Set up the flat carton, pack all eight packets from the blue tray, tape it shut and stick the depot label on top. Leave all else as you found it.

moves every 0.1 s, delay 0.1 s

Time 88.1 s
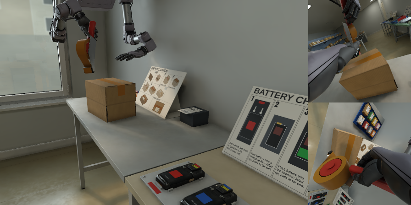C515 R410494577556550434521569569016t519528624i522560625m505558624r489548617l474535597e336489642 L456539611462591483559538571029t556396574i530357597m505347602r480355597l456377585e450489702

R491513516484476504500 L496514497503496502500
R491515524485475503500 L495515498503496502500
R491516531485474502500 L495515499503497501500
R490518539487474501500 L496514499504497500500
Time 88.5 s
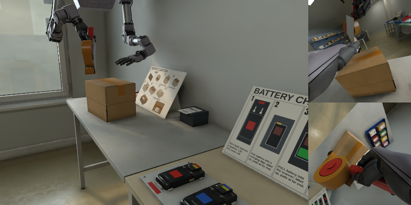C515 R407500585575540447495583556016t519528624i522560625m505558624r489548617l474535597e326488649 L454545610460590484554537575029t556396574i530357597m505347602r480355597l456377585e449489700

R491519546489475500500 L495513501505498499500
R491519553492477500500 L494513503505498498500
R490518557494479500500 L493514505505499497500
R490515559496482499500 L491515510507500495500
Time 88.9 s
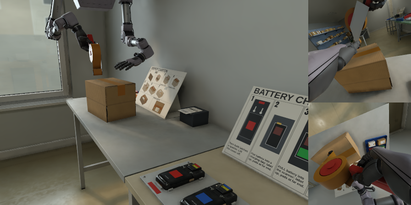C515 R404508606589535470478589539016t519529624i522561625m505559624r489548617l474535597e316484666 L452551611461592489553531579029t556396574i530357597m505347602r480355597l456377585e447490698

R491511554498485499500 L491514513508501493500
R494506536499491499500 L494509510
R497502515 L498504504
L501500499500500499500
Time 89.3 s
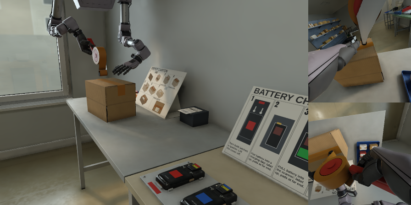C515 R400512625593534485472590533016t519529624i522561625m505559624r489548617l474535597e312477685 L449556616467594497555521581029t556396574i530357597m505347602r480355597l456377585e441490698

hold
hold
R496506500499499499500 L497508501
R491512500498498499500 L495515501
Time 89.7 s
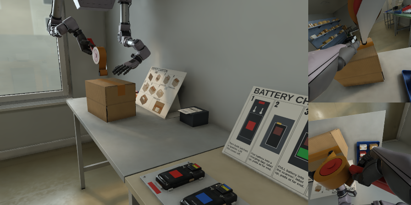C515 R401512624593534485473590533016t519529624i522561625m505559624r489548617l474535597e312476685 L449556615468595497555521581029t556396574i530357597m505347602r480355597l456377585e441490698

R487515500497498499500 L493519501
R489514500 L493519500
R492513502498499499500 L493519501
R494511505 L493518501
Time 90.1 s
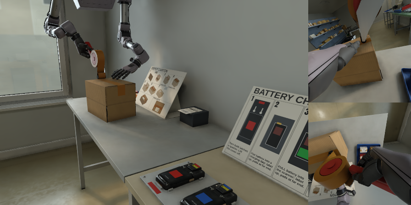C515 R396518625594533487473591531016t519529624i522561625m505559624r489548617l474535597e306474684 L447564615468595497555521581029t556396574i530357597m505347602r480355597l456377585e440489697

R492507510 L496512502501500500500l500501501
R487505516499500500500
R484504520499500500500 Lm500502503l501502503
R484504520498500499500 Lm500503503l501503504
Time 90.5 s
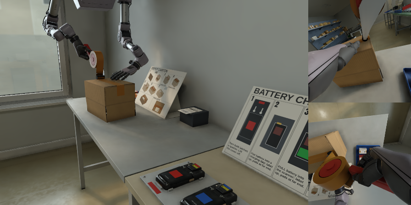C515 R393521629594531487474592528016t519528624i522560625m505558624r489548617l474535597e302470687 L446566615467594494555524580030t556396574i530357597m505345600r479352593l455375582e440489696

R486507518497500498500 L499506503m500503504r501504505
R487510517496500497500 Lm500503503r501505506
R489513514494500495500 Lm500503504r501505506l501504505
R491516511493500494500 Lr501505507l501504504
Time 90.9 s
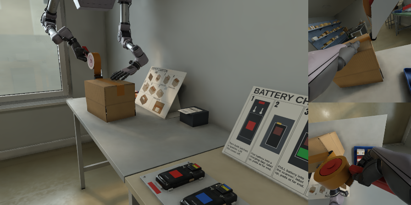C515 R387524636595527485477594524016t519529624i522561625m505559624r489548617l474535597e297462694 L446566615467594493555525580030t556396574i530357597m505345600r480352593l455376582e440489696

R493520508493500494500 Lm500504504l501505504
R495520506493500495500 Lm500503503r501507508
R498515501494501496500 Lm500503503l501503502
R501509498495501496500 Lm500504504r501508508l501503502
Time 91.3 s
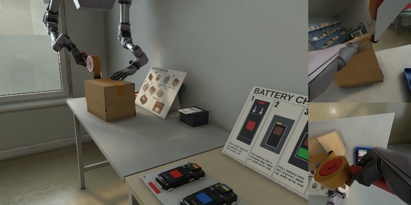C515 R385532639597518484485598515016t519529624i522561625m505559624r489548617l474535597e299460700 L446566614467594493555525580029t556396574i530357597m505346601r480353595l455377583e441489696

R504502495 Ll501503503
R504498495498500499500 Lr501508509
Lm500504505l501504504
R502497498
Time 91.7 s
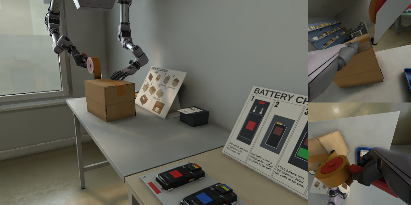C515 R386533638597516483486598513016t520530624i522562625m505559624r489548617l474534597e302461701 L446566615467594493555525580029t556396574i530357597m505346601r480353594l455377582e441489696

Rl501497497 Lr501508510l501504505
Rl501495496 Lr501509510l501504505
Rl501495495 Lr501510511l501504506
R500500498496500497500l501495495
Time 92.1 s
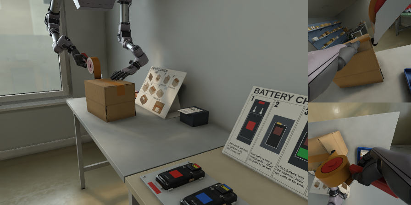C515 R386533637597516483486598513015t521530624i522562625m505559624r489548616l475533596e302461700 L446566614467594493555525580029t556396574i530357597m505347602r480353595l456377583e441489696

R499503497494500495500r500498499l501495494 Ll501504506
R498503497l501495495
R500500497
R501498498497500498500 Lr501510510l501505506
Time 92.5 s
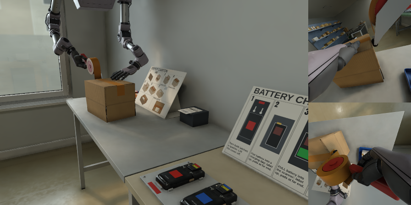C515 R385534637598512482489599509016t522530624i522563625m505559624r489547616l475531594e303461701 L446566614467594492554526580029t556396574i530357597m505347602r480354596l456377584e441489697

Rl501496496
Rr500497498l501496495 Lr501510510l501505506
R501499498r500495497l501495495 Lr501511511
R500501496496500497500r500494496l501495494
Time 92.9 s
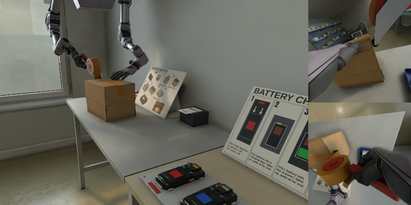C515 R385534637598512482490599508015t522530624i522563625m505559624r489546615l475530593e303461701 L446566614467594492554526580029t556396574i530357597m505347603r480354596l456377585e441489697

R498503494494500495500 Lm500502503l501505506
R498502495494500495500t496531487r500498498 Lm500502502
Lm500502502r501511511l502506506
Ll501505505
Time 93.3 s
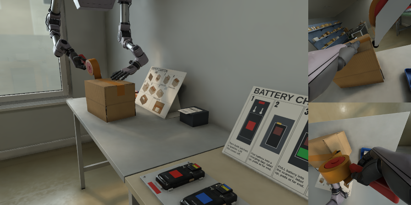C515 R384535636598508482493600504015t524530624i522563626m505558624r490542613l476526589e303462701 L446565614467594492554526580029t556396574i530357597m505348604r480355597l456378585e441489697

Lr501511511l502508507
R502499498 Ll501504504
R501504496 Lm500501500l501504504
R500510494 Lm500500499l501504504
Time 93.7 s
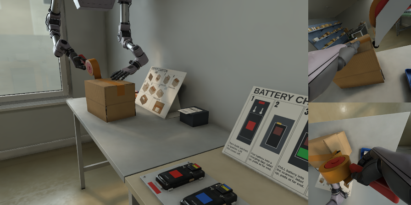C515 R384536635598508482493600504015t524530624i522563626m505558624r489542613l476526589e303462701 L446565614467594492554526580028t556396574i530357597m505349605r480356598l456379586e441489697

R499514492 Lm500500499l501504504
R499514492 Lm500500498
R501508494 Lm500500498
R503500495498501499500 Lm500499496
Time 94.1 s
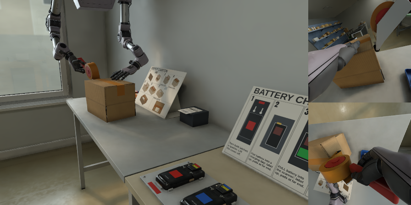C515 R382542634598508482493600505015t525531624i522564626m505558624r489542613l476526589e305465698 L446565614467594492554526580028t556396574i530357597m505348604r480355597l456378585e441489697

R507489492502500502500 Lm500498495
R511482487506500505500 Lm500498495l501505505
R513478483509500506500l500497496
R514479483509500507500l501496495 Lm500500501
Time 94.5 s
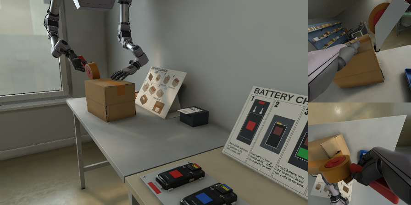C515 R384539631597516483486598513015t525531624i522564626m505558624r489542613l476526589e302466695 L446565614467594492554526580029t556396574i530357597m505346599r480355597l456378585e441489697

R514480482509500507500l501496494 Lm500500502l501505506
R514482483508500506500r500499499l501496494 Lm500501503r501512512
R513485484507500505500r500496497
R511488486505501504500r500494496l501496494
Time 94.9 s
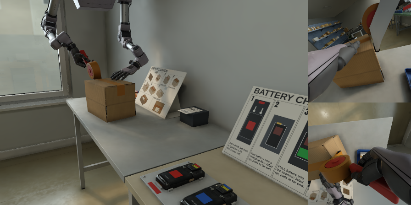C515 R389532625594531487474592528015t525531624i522564626m505558624r490542613l476524587e301470685 L446565614467594492554526580030t556396574i530357597m505346601r480355597l456378585e441489697

R509491489503501503500
R507493491502501501500
R505496493l501496494 Lr502513512
R504498495498500499500
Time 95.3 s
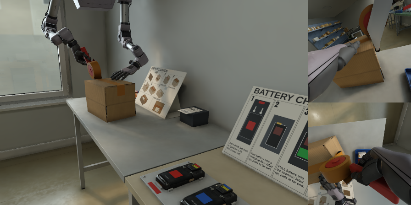C515 R391529622592538489468588536015t525531624i522564626m505558624r490539611l476523586e304475679 L446565614467594492554526580029t556396574i530357597m505346602r480355597l456378585e441489697

Rr500498498l501496493
Rl501496493
hold
Rr500498499l501496492
R501499499 Lr502513513
R496498506
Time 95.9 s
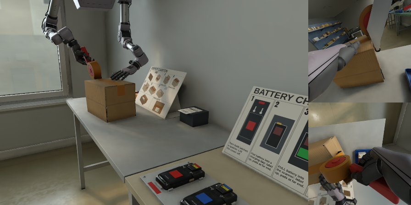C515 R391529622592539489467588535015t525531624i522564626m505558624r490539611l477523585e304475679 L446565614467594492554526580029t556396574i530357597m505346602r480355597l456378585e441489697

R490495515
R485488520
R484480520498500498500l501497495 L498506505l501505505
R487467515l501497494 L498494505
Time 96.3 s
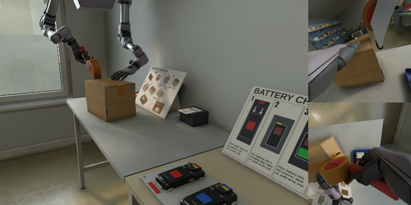C515 R387526627592537489468589534015t525531624i522564626m505558624r490539611l477521582e299471682 L446565614467594492554526580029t556396574i530357597m505346602r480355597l456378586e441490697

R492461510 L498480505
R496471505l501497493 L498470504r501511510
L500467500r501503502l499497497
Rl501497494 L501478501r499491491l499495495
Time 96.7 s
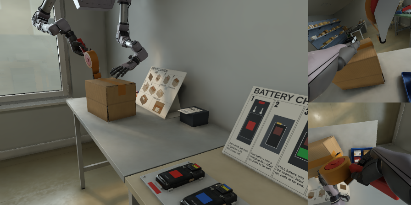C515 R384514631592537488469589533015t525531624i522564626m505558624r490538611l477521580e288463680 L445556616468595496555522581029t556396574i530357597m505346602r481368610l457383590e437490699

Lr499488489
hold
R500500499500500499500 Lr500495495
hold
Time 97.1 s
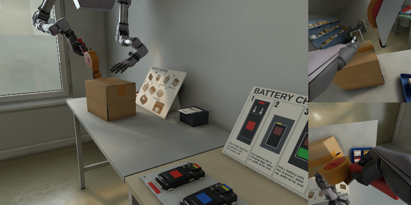C515 R384514631592536488469589534015t525531624i522564626m505558624r490538610l477520580e287463680 L445553616468595498555521581029t556396574i530357597m505346602r480356599l456378586e436489700

R500499500
R498502499499499500500 L500499500500499501500
R483517494497493505500 L499495501500495505500
R467534486496486509500 L497491503501491509500
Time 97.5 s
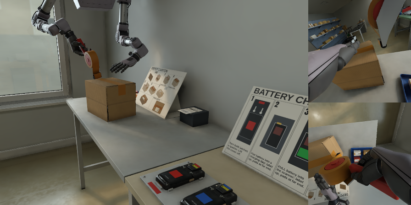C515 R384515631592537490468589533015t525531624i522563626m505558624r490538610l477520580e287463679 L445552616467594498554521582029t556396574i530357597m505346602r480355597l456378585e436489700

R457540477494482511500 L496488504501488511500
R456537470493482510500 L496487505502488512500
R459532462491483509500 L496486505502488513500
R461526456489484508500 L496485504501489513500
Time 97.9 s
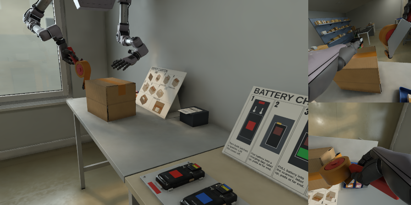C515 R367531622586550508449585516015t525531624i522563626m505558624r490538610l477520580e281461665 L443547618453588493536526589029t556396574i530357597m505346602r480355597l456378585e436489706

R464520449487485507500 L496485505501489514500
R466516445486485507500 L496483504501490514500
R469511442485486507500 L496483505502490514500
R472508442485487507500 L497482505502491514500
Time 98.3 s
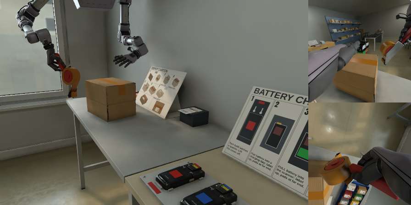C515 R352540601578561517440580490015t524530624i522563626m505558624r490538610l477520579e278459651 L441540619439578486517530594029t556396574i530357597m505346602r480355597l456378585e437489714

R473504441484488507500 L496481505502491515500
R475502441484488508500 L496480505502492515500
R475499440484489509500 L496480505502492515500
R475497440484489510500 L496480506502492516500
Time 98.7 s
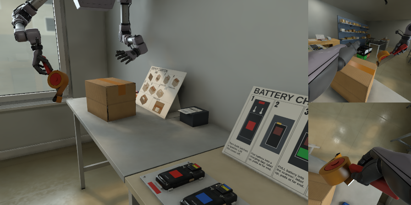C515 R341542577567572517436568464015t524530624i522563626m505558624r490538610l477520579e279459639 L439531621426565480499529596029t556396574i530357597m505346602r480355597l456378585e438487721

R475494439483489511500 L497479506502493516500
R476492441483489511500 L496479506502494516500
R476489441484490512500 L497478506503494516500
R476487441484490514500 L496478506503494516500
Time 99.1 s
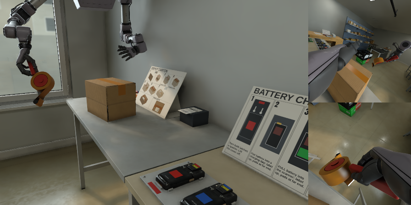C515 R330540553553584510435548440015t524530624i522563626m505558624r490538610l477520579e281459630 L437522623416548474484524596029t556396574i530357597m505346602r480355597l456378585e439486728

R477485444485491515500 L497479506502495515500
R478484447485492515500 L497479506502496515500
R481484453487494514500 L497480506502496515500
R485486463490495512500 L497482504502497513500
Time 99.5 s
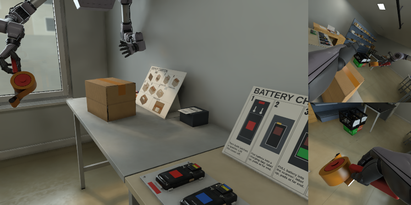C515 R320535530533594499437521425015t524530624i522563626m505558624r490538610l477520579e286459621 L436512626410530470473515595029t556396574i530357597m505346602r480355597l456378585e440483734

R492491479 L499489503501498508500
R497496492497499502500
L500500500500500501500
hold
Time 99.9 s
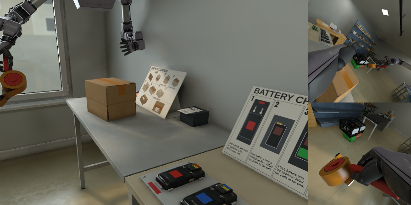C515 R316532522525597494438511422015t524530624i522563626m505558624r490538610l477520579e288460617 L435508627408522468469511595029t556396574i530357597m505346602r480355597l456378585e441482738

hold
B500497503
B500493509
B501488516
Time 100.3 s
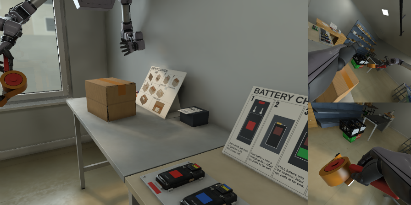C515 R317532522525597494439511422015t524530624i522563626m505558624r490538610l477520579e288460617 L435508627408522467469511594029t556396574i530357597m505346602r480355597l456378585e441482737

B501483522
B502478529
B502474535
B503470541
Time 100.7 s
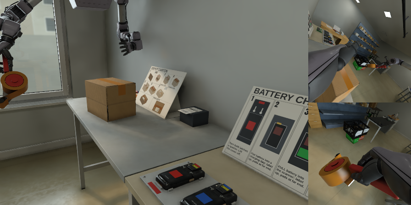C515 R322532513525597495444511418015t524530624i522563626m505558624r490538610l477520579e287460608 L433508626410522461463511592029t556396574i530357597m505346602r480355597l456378585e432482737

B503465547
B504460553
B504456558
B505452564
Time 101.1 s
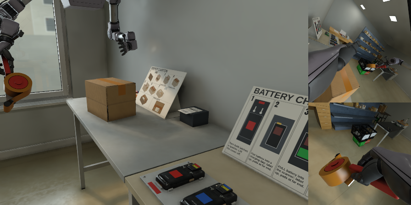C515 R334533498526597499456511411015t524530624i522563626m505558624r490538610l477520579e286460588 L428508625417522449450511586029t556396574i530357597m505346602r480355597l456378585e414482735

B506450567
B507447571
B507444574
B507440581
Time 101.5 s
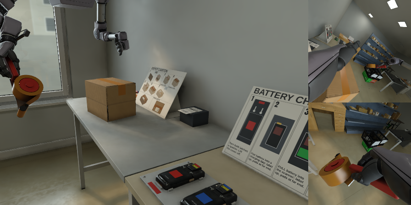C515 R354533479525597504474511404015t524530624i522563626m505558624r490538610l477520579e290460559 L422508621428522434435511575029t556396574i530357597m505346602r480355597l456378585e387482727

B507439582
B508436587
R500497499499500499500 B509435587
B509433590
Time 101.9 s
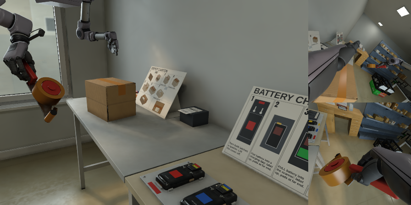C515 R383533461524597510497511401015t524530624i522563626m505558624r490538610l477520579e302460525 L416508616446522419419511557029t556396574i530357597m505346602r480355597l456378585e358482711

B509434588
B509433591
B509433590
B509432591
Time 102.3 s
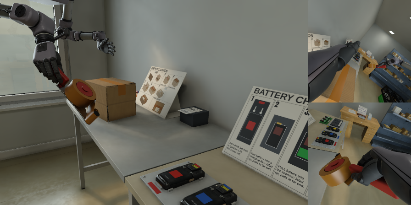C515 R419532450521597515523510403015t524530624i522563626m505558624r490538610l477520579e323460491 L410508608468522408407511535029t556396574i530357597m505346602r480355597l456378585e330482685

B509433589
B509435588
B509435588
B508436585
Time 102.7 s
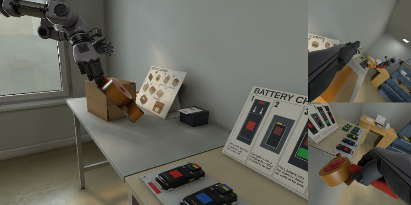C515 R455532449516597520547510412015t524530624i522563626m505558624r490538610l477520579e353460464 L407508600493522403401511510029t556396574i530357597m505346602r480355597l456378585e310482654

B508438582
B507440580
R501498499500500499500 B507444576
B506447572
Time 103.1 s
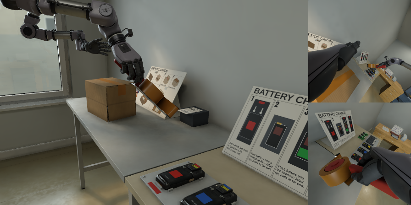C515 R488532455511597523565510425015t524530624i522563626m505558624r490538610l477520579e385460447 L407508591515522404401511487029t556396574i530357597m505346602r480355597l456378585e300482621

B506450567
B505454561
B504458557
B504461552
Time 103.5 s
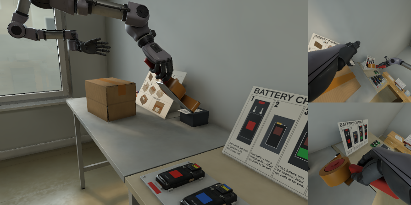C515 R513532466507597524578510439015t524530624i522563626m505558624r490538610l477520579e415460439 L407508585533522408406511469029t556396574i530357597m505346602r480355597l456378585e297482593

B503466545
B503469541
B502475534
B501480528
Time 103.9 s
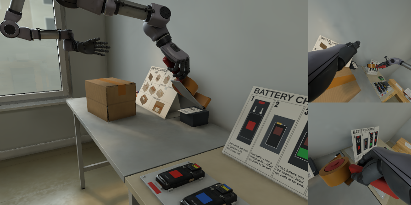C515 R528532476504597525586510449015t524530624i522563626m505558624r490538610l477520579e436460436 L409508580544522413410511457029t556396574i530357597m505346602r480355597l456378585e298482573

B501485521
B501489515
R501498500501500500500 B500494507
hold
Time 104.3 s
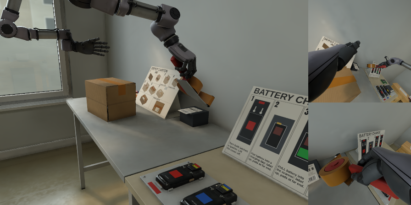C515 R534532482502597525588510454015t524530624i522563626m505558624r490538610l477520579e446460436 L409508579549522416413511452029t556396574i530357597m505346602r480355597l456378585e299482564

R499499500
hold
hold
R501499500
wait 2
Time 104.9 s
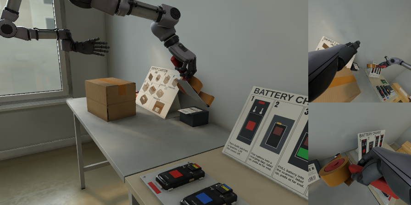C515 R534532482502597525588510454015t524530624i522563626m505558624r490538610l477520579e446460436 L409508578549522416413511452029t556396574i530357597m505346602r480355597l456378585e299482563

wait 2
R500503500e500503499 L500504500e500504500
R500510500e500511499 L500511500e500511500
R500518500e500518500 L500519500e500519500
R501524500e500523501 L501526500e501523500
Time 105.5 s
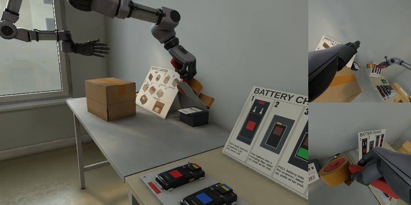C515 R534535482502597525588510454015t524530624i522563626m505558624r490538610l477520579e446462436 L409511578549522416413511452029t556396574i530357597m505346602r480355597l456378585e299484563

R501526500e500524502 L501527500e502524500
R500525500e500524501 L500526500e501523500
R500520500e500521499 L500522500e500522500
R500520499e500521499 L500522500e500522500
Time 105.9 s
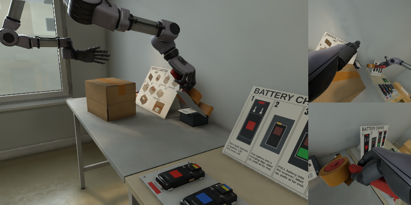C515 R534546482502597525588510454015t524530624i522563626m505558624r490538610l477520579e446472437 L409522578549522416413511452029t556396574i530357597m505346602r480355597l456378585e300493563

R501519499e500520499 L501520500e500521500
R501519500e500520499 L500520500e500521500
R501518501e501520499 L500519500e500521500
R500514500e501518496 L500516500e498521499
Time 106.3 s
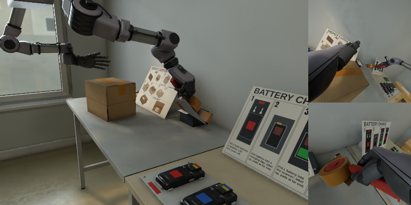C515 R534555482502597525588510454015t524530624i522563626m505558624r490538610l477520579e446480437 L409531578549522416413511452029t556396574i530357597m505346602r480355597l456378585e300502563

R500506499e501511496 L501508500e499514499
L501503500
R501498500
hold
